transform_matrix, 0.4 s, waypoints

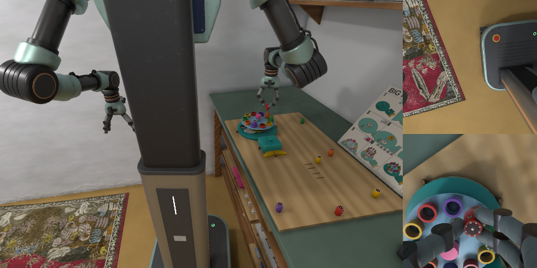R 360 -397 135, 0 -1 -100, -29 -96 1, 9, tips 0 -13 145, 12 13 146, -12 12 146. L 159 281 111, 0 0 -100, -17 -99 0, 126, tips 0 75 145, 12 -74 147, -12 -74 147. Base. Camera -648 -142 608, 84 7 -54, 5 -100 -4
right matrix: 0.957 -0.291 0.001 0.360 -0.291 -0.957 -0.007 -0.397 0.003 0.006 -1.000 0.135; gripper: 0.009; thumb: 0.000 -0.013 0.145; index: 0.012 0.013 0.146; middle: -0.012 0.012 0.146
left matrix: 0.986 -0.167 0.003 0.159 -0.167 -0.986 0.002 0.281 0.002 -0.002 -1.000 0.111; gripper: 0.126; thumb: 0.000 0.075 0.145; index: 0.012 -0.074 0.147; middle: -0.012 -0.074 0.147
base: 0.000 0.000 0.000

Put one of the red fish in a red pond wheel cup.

right matrix: 0.958 -0.286 0.000 0.372 -0.286 -0.958 -0.002 -0.337 0.000 0.002 -1.000 0.121; gripper: 0.000; thumb: 0.000 -0.007 0.142; index: 0.012 0.008 0.144; middle: -0.012 0.008 0.144
left matrix: 0.986 -0.167 0.001 0.159 -0.167 -0.986 0.002 0.281 0.001 -0.002 -1.000 0.110
